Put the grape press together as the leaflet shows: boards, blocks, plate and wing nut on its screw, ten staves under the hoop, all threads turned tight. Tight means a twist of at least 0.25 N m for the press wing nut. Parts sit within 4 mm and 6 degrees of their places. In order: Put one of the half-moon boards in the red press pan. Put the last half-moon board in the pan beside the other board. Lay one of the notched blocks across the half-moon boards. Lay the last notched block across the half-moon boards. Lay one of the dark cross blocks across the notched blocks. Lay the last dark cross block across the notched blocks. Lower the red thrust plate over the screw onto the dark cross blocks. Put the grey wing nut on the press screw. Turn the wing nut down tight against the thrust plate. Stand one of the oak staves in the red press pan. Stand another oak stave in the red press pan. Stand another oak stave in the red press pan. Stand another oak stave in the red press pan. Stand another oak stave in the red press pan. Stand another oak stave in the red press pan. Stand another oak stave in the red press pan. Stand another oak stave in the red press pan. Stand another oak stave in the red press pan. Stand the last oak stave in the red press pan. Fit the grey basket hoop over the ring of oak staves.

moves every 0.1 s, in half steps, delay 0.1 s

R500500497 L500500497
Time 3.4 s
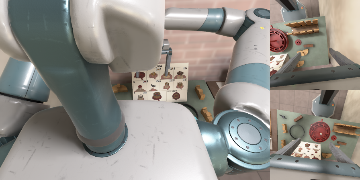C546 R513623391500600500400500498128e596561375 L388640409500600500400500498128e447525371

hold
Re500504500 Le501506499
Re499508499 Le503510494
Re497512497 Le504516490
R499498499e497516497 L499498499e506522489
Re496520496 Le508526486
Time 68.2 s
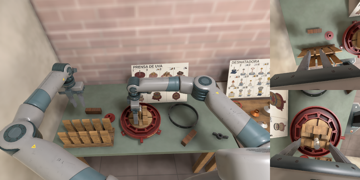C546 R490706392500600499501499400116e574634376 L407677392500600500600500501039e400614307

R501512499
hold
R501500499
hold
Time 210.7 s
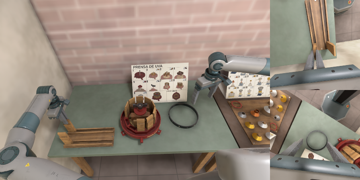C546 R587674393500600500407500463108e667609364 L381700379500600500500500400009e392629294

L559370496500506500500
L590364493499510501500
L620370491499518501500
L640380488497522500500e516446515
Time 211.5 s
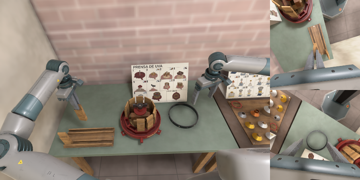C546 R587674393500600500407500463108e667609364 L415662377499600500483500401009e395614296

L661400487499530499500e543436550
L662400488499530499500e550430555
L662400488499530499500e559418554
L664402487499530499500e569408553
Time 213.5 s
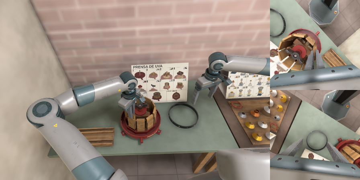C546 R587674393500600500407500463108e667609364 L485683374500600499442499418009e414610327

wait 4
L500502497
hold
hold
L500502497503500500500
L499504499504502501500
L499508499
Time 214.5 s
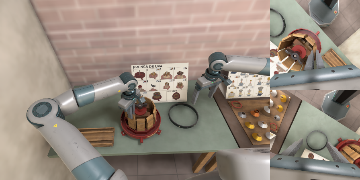C546 R587674393500600500407500463108e667609364 L484683373500600500442500418009e414611326

L499510499
L500514497
L500516497
L500516497
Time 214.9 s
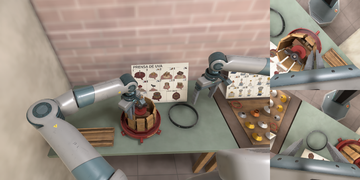C546 R587674393500600500407500463108e667609364 L484685374499600501442501419009e414611326

L499516499
L500516500
L500516500
L500516500501500501500
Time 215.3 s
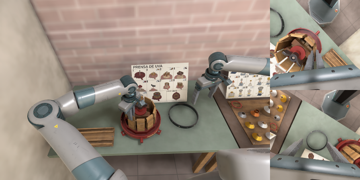C546 R587674393500600500407500463108e667609364 L484688374500600501442500419009e414613327

L500516497
L500516497
L499516499
L500516500
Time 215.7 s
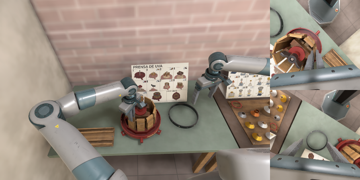C546 R587674393500600500407500463108e667609364 L484690373499600501442501419009e414614327

L500516500
hold
L500500497500500500500
hold
hold
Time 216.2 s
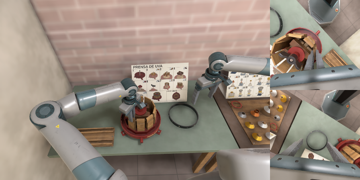C546 R587674393500600500407500463108e667609364 L484691374499600501442500419009e414615328

hold
L500500497501500501500
hold
L500502500500500500523
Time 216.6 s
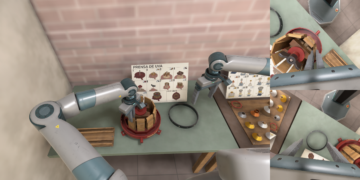C546 R587674393500600500407500463108e667609364 L484691373499600501442500419009e414615327

L500502500500500500500
hold
L500500497
hold
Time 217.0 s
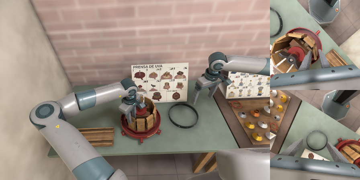C546 R587674393500600500407500463108e667609364 L484691373499600501442500419032e414615327

hold
L501498499
L501488499
L501472499
L496448499
L487426496
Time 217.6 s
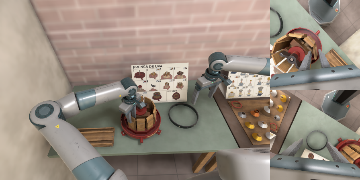C546 R587675393500600500407500463108e667609364 L484690374499600501442500419032e414614327

L453420491500496500500
L411426486500490500500e454476430
L367452479500482500500e432496403
L340480475500474500500e424516389
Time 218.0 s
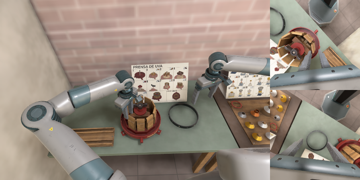C546 R588675393500600500407500463108e667609364 L479678373499600501443501418032e410610322

L327506471500468500500e424536384
L323520473499464501500e432544389
L321528471499462501500e442546393
L321530471499462501500e449546395
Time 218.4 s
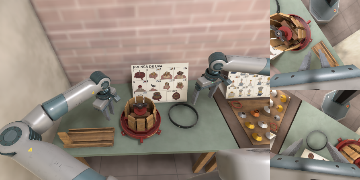C546 R587675393500600500407500463108e667610364 L452676369500600501457501410032e398614303

L321532471499462501500e459542404
L321532471500462503500
L323534473499462501500
L323536473500462503500
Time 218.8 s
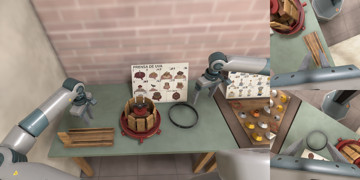C546 R587674393500600500407500463108e667609364 L420681364500600500480500402032e390623283

L326542473500466503500
L329550473500472503500
L358566476500480503500
L397582483e496520482
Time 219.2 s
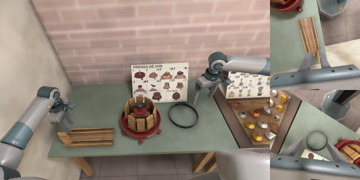C546 R587674393500600500407500463108e667609364 L392688360500600500498500400032e387629275

L439584491
L473574496
L492550500
hold
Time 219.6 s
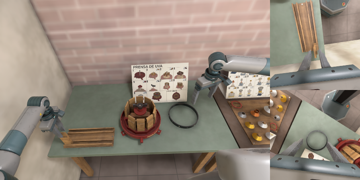C546 R587674393500600500407500463108e667609364 L382700358500600499501499400032e387630273

L501510499
hold
hold
hold
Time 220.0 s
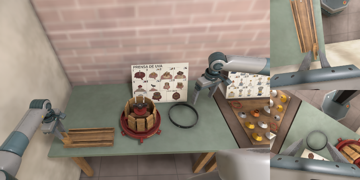C546 R587674393500600500407500463108e667609364 L381703358499600500501500400032e387631273

L501500499500500500468
hold
hold
hold
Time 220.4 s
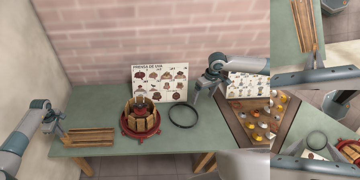C546 R587674393500600500407500463108e667609364 L381703358499600500501500400009e387631273

L501494499
L501480499
L503456500
L511422503
L528390505500504500500
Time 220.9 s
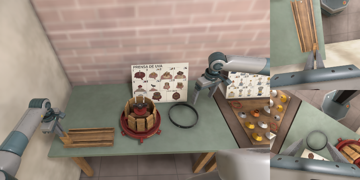C546 R587674393500600500407500463108e667609364 L382699358499600500501500400009e387630273

L561370515500512500500
L589364523500524500500e512450537
L616370530500538500500
L631380532500548500500
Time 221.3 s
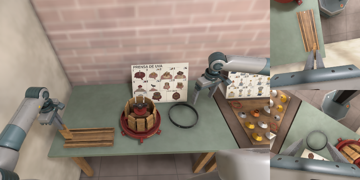C546 R587674393500600500407500463108e667609364 L389682360499600500496500400009e388626276

L642390535499554499500
L646396536499558499500
L649398539499560499500e541432584
L650398538499560499500e546428584
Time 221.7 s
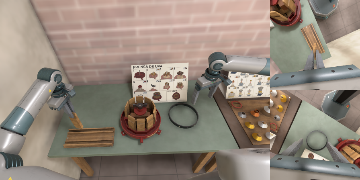C546 R587674393500600500407500463108e667610364 L410663366499600500468500405009e391617286

L650398538499560499500e555426590
L650400538500560500500e563420587
L650400538500560500500e573410582
L652404539500558500500e583408581
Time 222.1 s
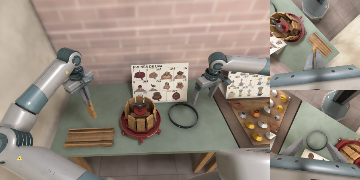C546 R587674393500600500407500463108e667609364 L434647373499600500438500421009e399605300

L656414540500558497500e591404575
L655440539500556497500e593420574
L642494535501552499500e577454570
L621554531501546499500e552498564
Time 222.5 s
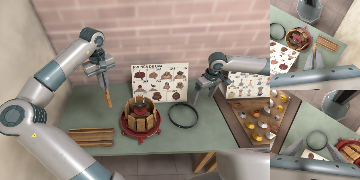C546 R587675393500600500407500463108e667609364 L462632381500600500414500448009e417588316

L587614520500536500500e520536553
L552652512501526499500e498562542
L527676504e481576529
L510680498e472592523
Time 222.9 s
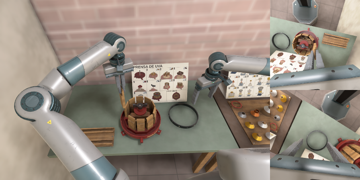C546 R587675393500600500407500463108e667609364 L476649385499600500406499466009e419595323

L503670497
L501650496
L500614497
L501578496500500500500
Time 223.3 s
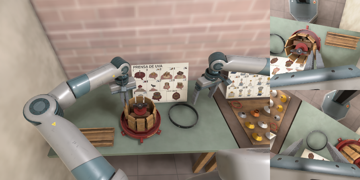C546 R587674393500600500407500463108e667610364 L476673385500600500405500468009e416606326

L500542497
L500520497
hold
hold
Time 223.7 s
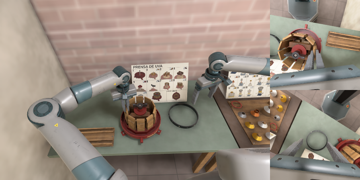C546 R587674393500600500407500463108e667610364 L476683385500600500405500468009e414611327

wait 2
L500502497
L500506497
L500510497
L499512499
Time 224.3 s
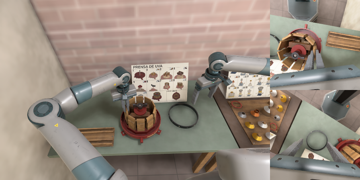C546 R587674393500600500407500463108e667610364 L476683385500600500405500468009e414611327

L499514499
L500514497
L500516497
L500516497
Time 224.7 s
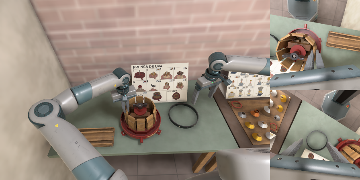C546 R587674393500600500407500463108e667610364 L476685385500600500405500468009e414612327

L500516497
L500516497
L500516497
L501516499
